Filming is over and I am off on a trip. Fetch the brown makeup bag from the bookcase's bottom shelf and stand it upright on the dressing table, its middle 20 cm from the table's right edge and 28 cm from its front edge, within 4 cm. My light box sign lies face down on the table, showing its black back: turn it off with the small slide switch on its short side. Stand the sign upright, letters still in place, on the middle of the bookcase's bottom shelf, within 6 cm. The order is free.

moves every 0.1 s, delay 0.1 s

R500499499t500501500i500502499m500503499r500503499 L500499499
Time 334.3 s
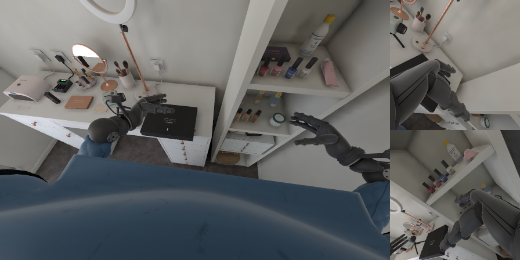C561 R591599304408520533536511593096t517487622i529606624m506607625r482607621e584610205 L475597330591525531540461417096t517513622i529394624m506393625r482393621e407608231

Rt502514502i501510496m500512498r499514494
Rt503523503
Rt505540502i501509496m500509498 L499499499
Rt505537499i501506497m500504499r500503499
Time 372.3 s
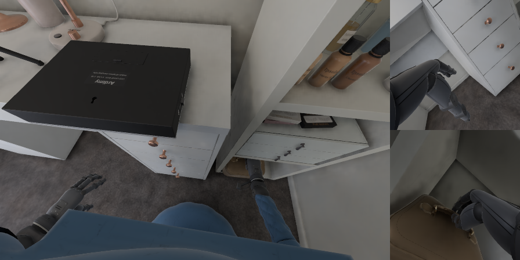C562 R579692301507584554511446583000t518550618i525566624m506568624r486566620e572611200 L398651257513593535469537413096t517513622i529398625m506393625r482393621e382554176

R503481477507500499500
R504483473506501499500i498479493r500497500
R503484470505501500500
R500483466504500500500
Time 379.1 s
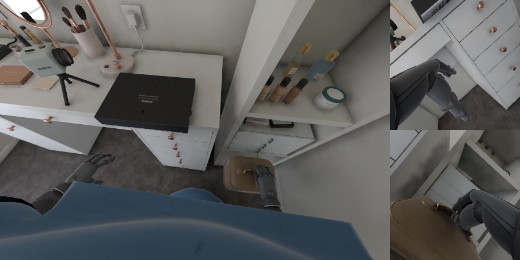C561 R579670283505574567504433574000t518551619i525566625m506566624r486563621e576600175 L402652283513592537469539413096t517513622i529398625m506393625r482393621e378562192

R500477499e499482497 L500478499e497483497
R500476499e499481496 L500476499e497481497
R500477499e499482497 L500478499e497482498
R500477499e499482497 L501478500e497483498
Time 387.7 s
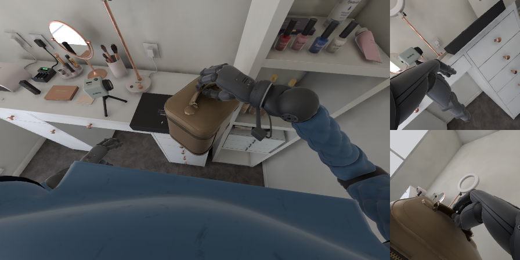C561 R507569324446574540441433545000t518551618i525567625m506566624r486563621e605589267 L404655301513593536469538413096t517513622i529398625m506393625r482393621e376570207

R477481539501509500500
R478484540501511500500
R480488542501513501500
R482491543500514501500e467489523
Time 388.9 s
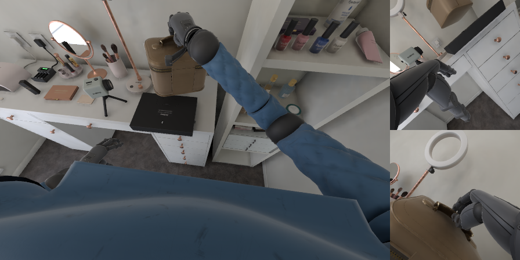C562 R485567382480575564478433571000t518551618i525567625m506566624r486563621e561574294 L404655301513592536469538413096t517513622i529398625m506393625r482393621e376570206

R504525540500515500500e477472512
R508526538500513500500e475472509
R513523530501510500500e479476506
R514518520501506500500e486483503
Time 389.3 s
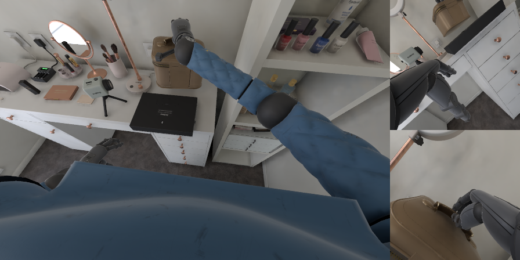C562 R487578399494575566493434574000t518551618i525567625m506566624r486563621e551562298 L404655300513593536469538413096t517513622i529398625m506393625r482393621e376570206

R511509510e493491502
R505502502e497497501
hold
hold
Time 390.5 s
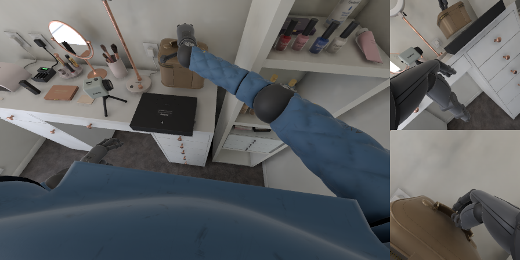C562 R490583404496574567496433574000t518551618i525567625m506566624r486563621e550560298 L404655300513592536469538413096t517513622i529398625m506393625r482393621e376570206

hold
hold
hold
hold
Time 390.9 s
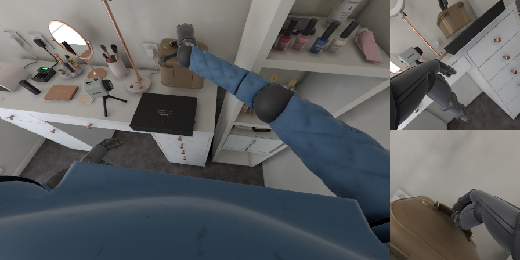C562 R490583404496574567496433574000t518551618i525567625m506566624r486563621e550560298 L404655300513592536469538413096t517513622i529398625m506393625r482393621e376570206

hold
hold
hold
hold
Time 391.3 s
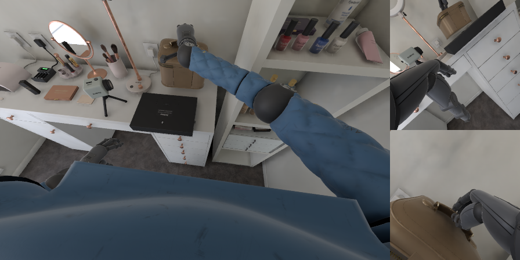C562 R490583404496574567496433574000t518551618i525567625m506566624r486563621e550560298 L404655300513592536469538413096t517513622i529398625m506393625r482393621e376570206

hold
hold
hold
hold
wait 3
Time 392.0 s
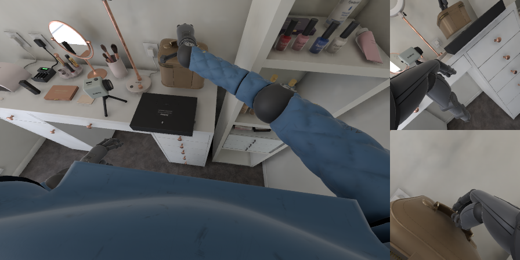C562 R490583404496574567496433574000t518551618i525567625m506566624r486563621e550560298 L404655300513592536469538413096t517513622i529398625m506393625r482393621e376570206

hold
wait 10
R500505498e495498500
R498514497500500498500e492497499
R498518497e489499500
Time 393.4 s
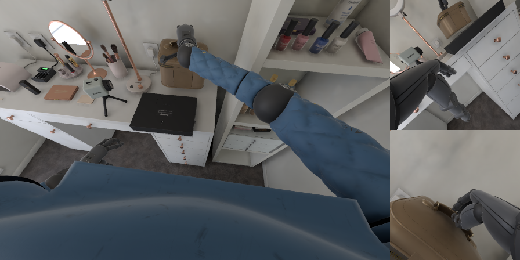C562 R490585404497574567496433574000t518551618i525567625m506566624r486563621e549560298 L404655300513592536469538413096t517513622i529398625m506393625r482393621e376570206

R498517497500500498500e489499498
R499516497500500498500e487501497
R498514497500500498500e486502496
R500509497
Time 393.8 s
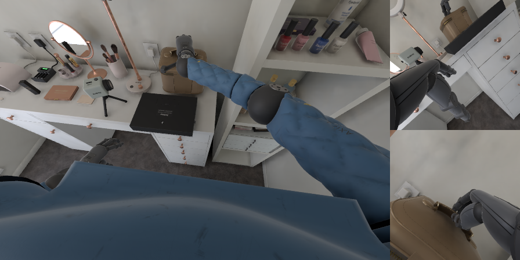C562 R488594403499574567493433574000t518551618i525567625m506566624r486563621e544561297 L404655300513592536469538413096t517513622i529398625m506393625r482393621e376570206

hold
hold
hold
hold
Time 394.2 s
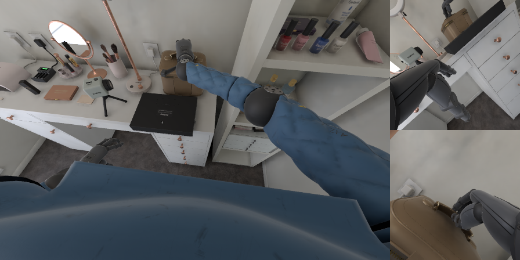C562 R488596403500574567493433574000t518551618i525567625m506566624r486563621e544561297 L404655300513592536469538413096t517513622i529398625m506393625r482393621e376570206

hold
R501499498
R501502498
R501503498
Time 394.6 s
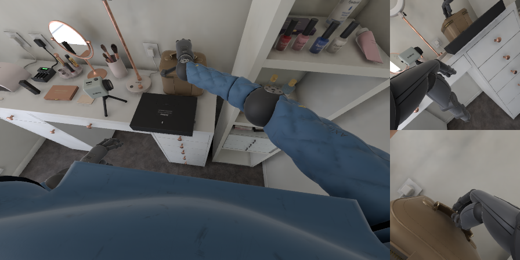C562 R488597403500574567493433574000t518551618i525567625m506566624r486563621e543561296 L404655300513592536469538413096t517513622i529398625m506393625r482393621e376570206

R501502498
R501501498
R501501498
R500501498
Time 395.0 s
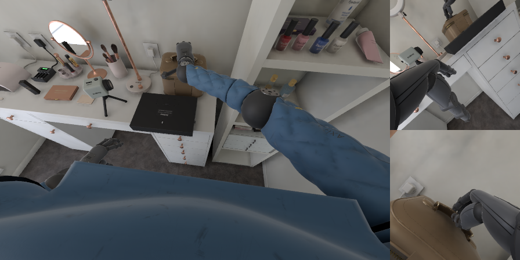C562 R488599403500574567493433574000t518551618i525567625m506566624r486563621e542562296 L404655300513592536469538413096t517513622i529398625m506393625r482393621e376570206

R501502498
R502503498t505525483r500497500
R503504498
R503504498
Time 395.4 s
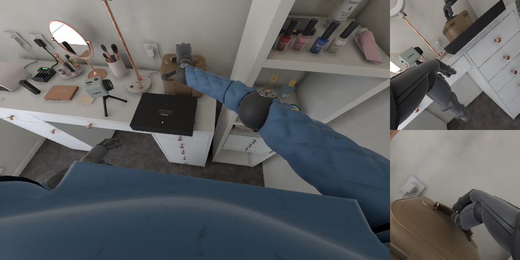C562 R488601403500574567493433574000t518551618i525567625m506566624r486563621e540562295 L404655301513592536469538413096t517513622i529398625m506393625r482393621e377570206

R502504498
R501497498500500500500
hold
hold
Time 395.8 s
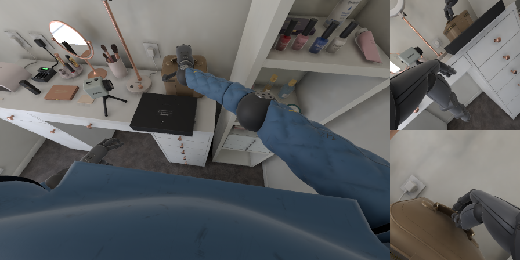C562 R488601403500574567492433574000t518552618i525567625m506567624r486563622e540563295 L404655301513592536469538413096t517513622i529398625m506393625r482393621e376570206

hold
hold
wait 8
R502497498499500500500t500501499i500501499m500509500r499509500
Rt500501500i502516501m500512501r499513501
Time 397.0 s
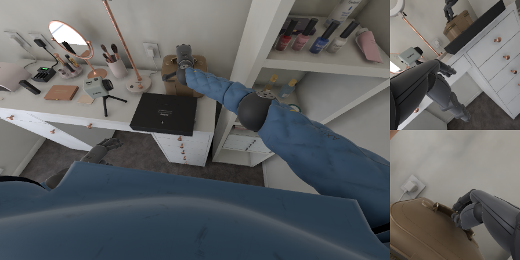C562 R488601403500574567492433574000t518552618i525567625m506568624r486565622e540563295 L404655300513592536469538413096t517513622i529398625m506393625r482393621e376570206

Rt500501500i502518501m500517503r498517503
Rt500501500i502518501m500518503r498517502
R501499499i502518499m500518501r498518500
Ri502518498m500518500r498518499
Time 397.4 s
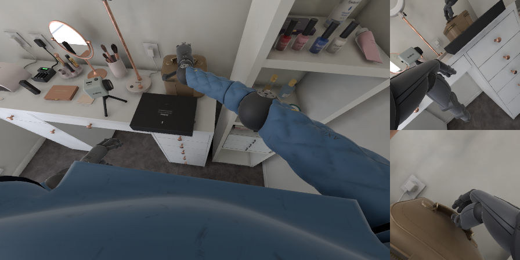C562 R488601403500575566492434574023t518550619i527589626m506590627r484586624e540562295 L404655301513592536469538413096t517513622i529398625m506393625r482393621e376570206

Ri502518496m500518498r498518498
Ri502517495m500518497r498518496
Ri502517493m500518495r498518495
Ri502516492m500518494r498517493
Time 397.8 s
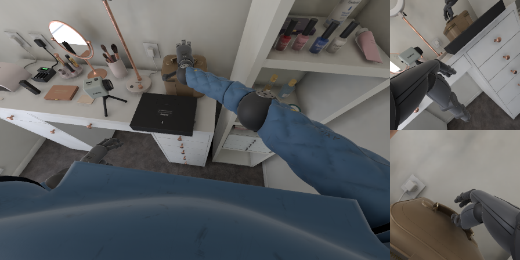C562 R488601403500575566492434574045t518550619i530612620m506612624r482610620e540562295 L404655301513592536469538413096t517513622i529398625m506393625r482393621e376570206

Ri502515491m500518493r498517492
Ri502515490m500516492r498516491
Rm500512494r499512492
Rm500509496r499509494
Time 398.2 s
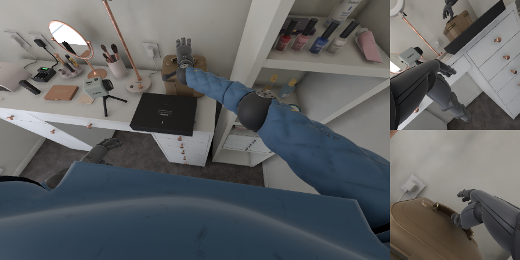C562 R488601403500575566492434575065t518551619i532631609m506633615r480630610e540562295 L404655301513592536469538413096t517513622i529398625m506393625r482393621e376570206

Rm500506497
R501498498m500505497
Rm500504498
hold
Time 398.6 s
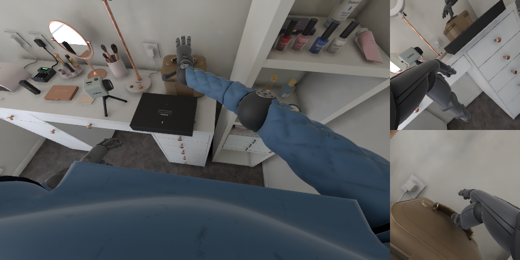C562 R488601403500575566492434575070t518551619i532632608m506642611r479635607e540562295 L404655301513592536469538413096t517513622i529398625m506393625r482393621e376570206

hold
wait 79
R501498493
R502498486
R504499479
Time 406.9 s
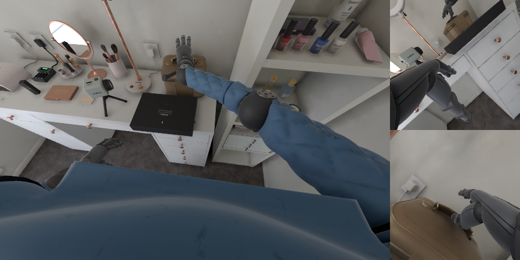C562 R488601402500575566492434574069t518551618i532632608m506642611r479635607e545564296 L404655301513592536469538413096t517513622i529398625m506393625r482393621e377570206

R504498475r500501499
R504493474
R504487474
R504479474e523498503
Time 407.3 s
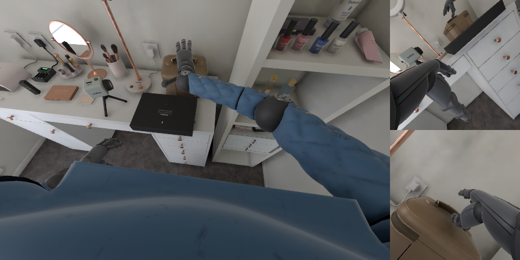C562 R489599391500575567492434574069t518552618i532632608m506642611r479636606e557568297 L404655301513592536469538413096t517513622i529398625m506393625r482393621e376570206

R504474474e521494504
R503474477e516494503
R503479481e511496502
R502487490e505497502
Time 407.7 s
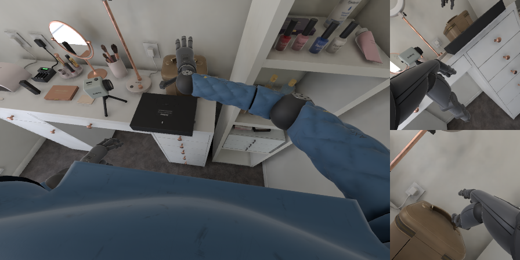C562 R490590381500575567492434574069t518552618i532632608m506642611r479636606e565566298 L404655301513592536469538413096t517513622i529398625m506393625r482393621e376570206

Re500498501
hold
hold
hold
